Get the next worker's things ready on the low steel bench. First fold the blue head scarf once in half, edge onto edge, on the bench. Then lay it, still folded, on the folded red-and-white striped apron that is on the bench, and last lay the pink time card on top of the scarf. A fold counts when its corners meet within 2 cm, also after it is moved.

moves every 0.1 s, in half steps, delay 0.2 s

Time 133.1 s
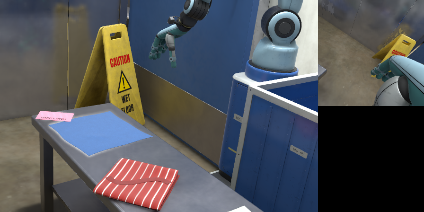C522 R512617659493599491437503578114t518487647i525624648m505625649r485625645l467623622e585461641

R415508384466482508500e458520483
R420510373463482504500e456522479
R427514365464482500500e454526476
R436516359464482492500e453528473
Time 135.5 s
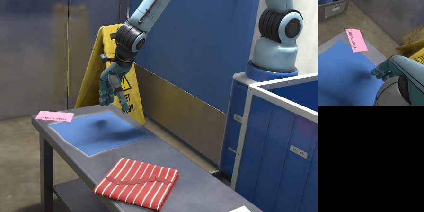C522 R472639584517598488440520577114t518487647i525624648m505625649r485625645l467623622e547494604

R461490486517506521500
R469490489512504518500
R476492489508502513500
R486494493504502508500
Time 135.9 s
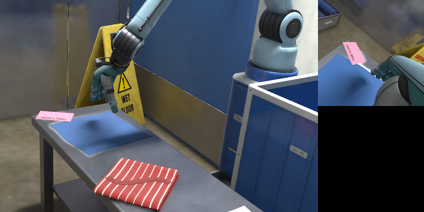C522 R463637582503600499441503581114t518487647i525624648m505625649r485625645l467623622e546498597

R492498497
hold
hold
R500514500t500501500i500499500m500499500r500499500
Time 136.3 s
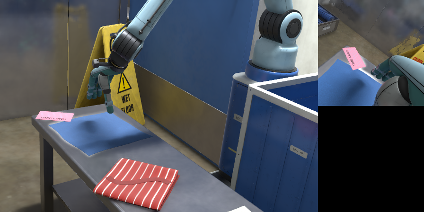C522 R461636581500600501442499581114t518487647i525624648m505625649r485625645l467623622e546499596

R500530500t500504501i500496501m500496500r500496500l500497502
R502544501t500507501i500493501m500492500r500493500l500495503
R502548501t500509501i500491500m500490500r500491500l500492504
R500548500501500503500t500510500i500490500m500490500r500490500l501492504
R500550500t500510500i500490500m500490500r500489500l501492504
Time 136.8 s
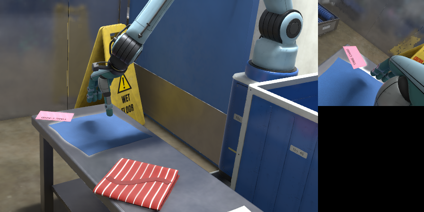C522 R461640581500600501442499581111t518491648i525620649m505620649r485621645l467620624e545502595

R500548500t500510500i500490500m500489500r500489500l500492503
R502546501t500511500i500490500m500489500r500489500l500491502
R500532500t500506500i500497500m500494500r500495500l500496501
Rt500503500i500499500m500499500r500495500l500497499
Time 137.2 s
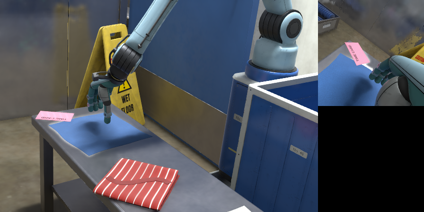C522 R461648581499600501442499581084t518504648i525606649m505607649r485607645l468608629e542507594

Rt500499500i500499500m500499500r500499500l499505499
Rt500502500i500496500m500496500r500496500l499502498
Rt500504500i500496500l500498499
Ri500496500l500498500
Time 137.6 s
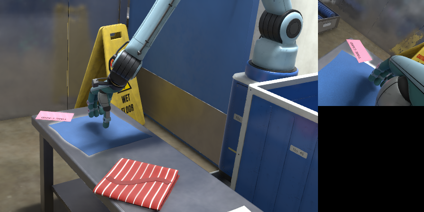C522 R461652581499600501442499581073t518510648i525601649m505601649r485600645l467604631e541510593

Ri500499500l500498499
R502504501t500503500i500498500m500498500
R506518502t500501500i500499500m500499500l500501499
R509532504l500500499
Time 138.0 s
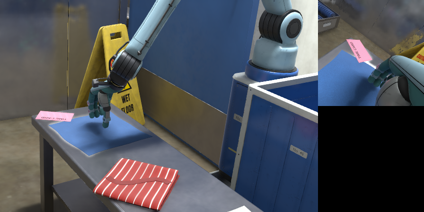C522 R461652581499600501442499581065t518514648i525597649m505597649r485597645l467601631e541510593

R509538504
R508534503l500499500
R504526501
R502520501
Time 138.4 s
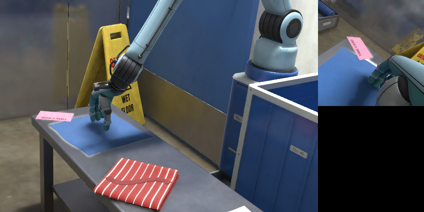C522 R462657582499600501442499581063t518515648i525596649m505596649r485597645l468600629e540513592

R500520500
R500518500
hold
hold
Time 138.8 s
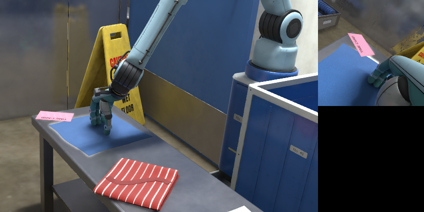C522 R462660582499600501442499581063t518515648i525596649m505596649r485597645l468600630e540515592

hold
R505510489502508501500m500501500
R506510477502518501500t501499500
R507510466502526501500t502499500
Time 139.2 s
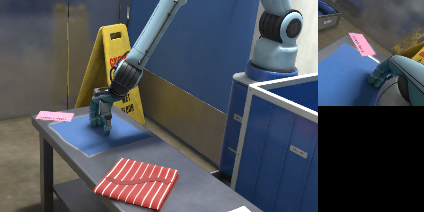C522 R462660582499600500442500581063t517515648i525596649m505596649r485597645l468600630e539515592

R507510461503530499500t502498500
R508508457503530499500
R509508458501532498500
R508508457500532500500t502497500
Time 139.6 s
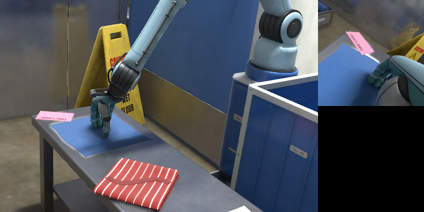C522 R463660577499600500453499588062t517516648i525596649m505597649r485597645l468600630e539518587

R508506460501532498500m500499500
R507506458503530499500
R507506461501528498500t501498501
R506506470500520500500i500501500
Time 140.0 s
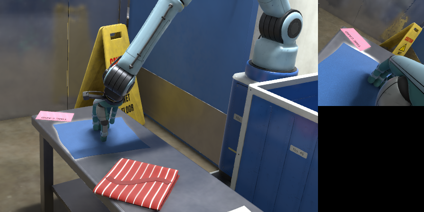C522 R464660570499600501469499595064t518515648i525596649m505597649r485597645l468600630e537522582

R504506483500512500500
hold
Ri500499500
hold
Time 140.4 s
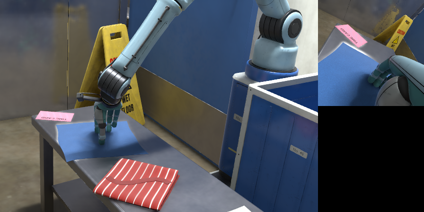C522 R464660566499600500479500598064t518515648i525597649m505596649r485597645l468600630e537524580

Rm500501500
R503492499503500499500
R501468498
R493450478511494502500t500499500
R477446445520486509500t499501500i500501500
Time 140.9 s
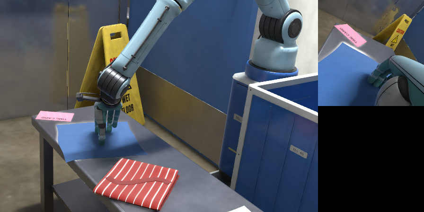C522 R465659566500600501480499598065t519513649i525596649m505597649r485597645l468600630e537524580

R464460407534476514500
R453478378545468519500
R445488361552462523500
R444496352555460526500
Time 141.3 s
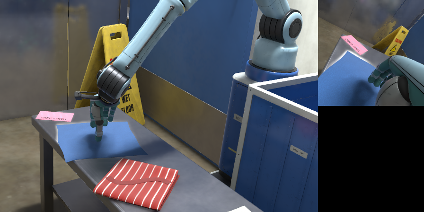C522 R461652558495599512472487595065t518514649i525597649m505597649r485597645l468600630e539524576

R446502356554460524500
R449508366549464524500
R459524394540470520500
R473544433526478515500
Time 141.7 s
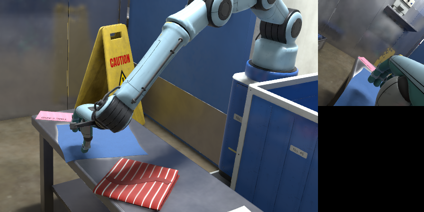C522 R451651537478591537457458580065t518514649i525597649m505597649r485597645l468600630e541545559

R485562468515486510500
R492570494
R496562502
hold
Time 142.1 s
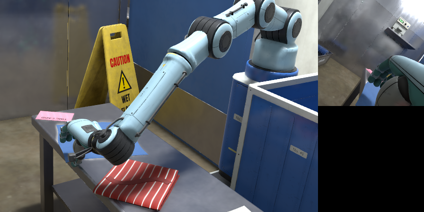C522 R446657526467582547452443567065t518514649i525597649m505597649r485597645l468600630e543566551

hold
Rt499501499
hold
hold
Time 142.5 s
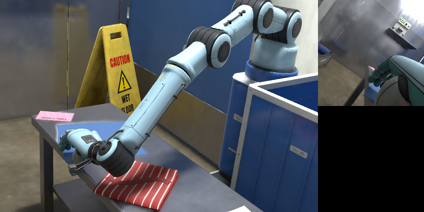C522 R446663527466582547452442566065t518514649i525597649m505597649r485597645l468600630e543574551

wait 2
R495504511t499503500i500497500m500497500r500497500l500496500
R489506524t499505500i500495500m500495500r500495500l500494500
R482506534i500495500r500495500l500494500
R481502535t499504500i500495500m500495500r500495500l500494500
R487500525t499504500i500495500m500495500r500495500l500494500
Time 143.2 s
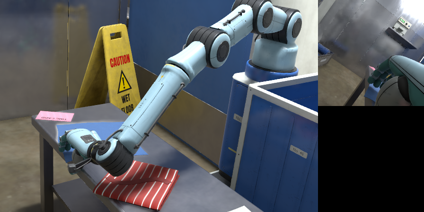C522 R444664529466582546452442566056t519519648i525593649m505593649r485593645l467594630e542573552

R494498513i500494500m500495500r500495500l500494500
R502496501t498504500i500494500m500495500r500495500l500494500
R504494498t498504500i500494500m500495500r500495500l500495500
R505494496t498504500i500494500m500495500r500495500l500495500
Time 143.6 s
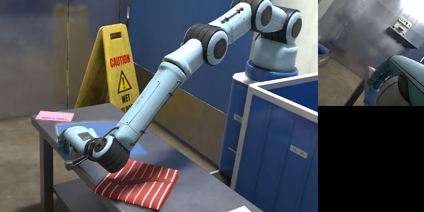C522 R443664532466582547452442566048t520521648i525587649m505588649r485587645l467587630e541572553

R505492493t498505500i500494500m500495500r500495500l500495500
R505492493t497505500i500494500m500496500r500495500l500495500
R506492492t497505500i500494500m500495500r500495500l500495500
R506492492t498505500i500494500m500495500r500495500l500495500
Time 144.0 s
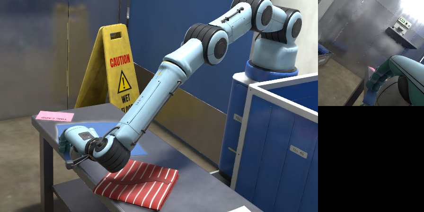C522 R443663531466582547452442566035t520526648i525578649m505580649r485580645l467580630e541572553

R506494492t498506500i500494500m500495501r500495500l500495500
R505492493t498506499i500494499m500495500r500495500l500495500
R505494493t497506500i500494500m500495500r500495500l500495500
R506494495t498506500i500495500m500494500r500495500l500495500
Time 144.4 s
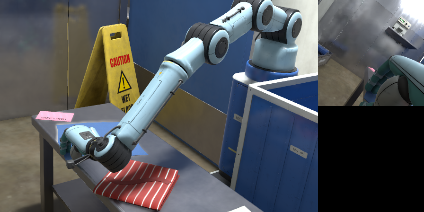C522 R444662530466582547452442566022t520533648i525570649m505574649r485574645l467574630e542571552

R506496495t499505500i500495500m500495500r500495500l500495500
R506494495t499506500i500494500m500495500r500495500l500495500
R503494495t499506500i500494500m500494500r500495500l500495500
R503494495t499506500i500494499m500495500r500495500l500495500
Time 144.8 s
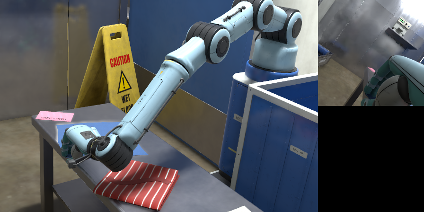C522 R445661529466582546452442566010t519538648i525565649m505568649r485568645l467568630e542570552

R503496495t499507500i500495499m500494500r500495500l501495500
Rt499507500m500494500r500495500l501496500
R503496499498502499500t499508499i500497499m500494499r500495500
R500490510491512496500t499510499m500496499
